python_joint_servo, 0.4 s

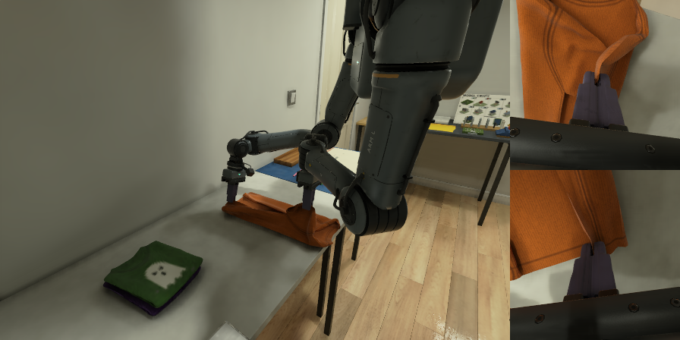R joints 12 0 7 72 -56 -72 68, 487 -162 888, 10 27 -96, 32 90 29, 2. L joints -1 -1 -64 96 -29 -104 73, 179 -92 943, 4 13 -99, 34 93 14, 4. Torso joints 715. Base. Camera 144 657 1393, 26 -88 -40, -96 -27 -3
right.servo_j([0.204, -0.004, 0.116, 1.261, -0.975, -1.260, 1.193])
right.gripper.move(0.002)
left.servo_j([-0.016, -0.015, -1.115, 1.680, -0.510, -1.817, 1.267])
left.gripper.move(0.004)
torso.move(0.715)
base.move(0.000, 0.000, 0.000)

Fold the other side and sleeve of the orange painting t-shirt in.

right.servo_j([0.202, 0.019, 0.115, 1.249, -0.999, -1.221, 1.209])
right.gripper.move(0.000)
left.servo_j([-0.001, -0.021, -1.135, 1.630, -0.503, -1.745, 1.283])
left.gripper.move(0.000)
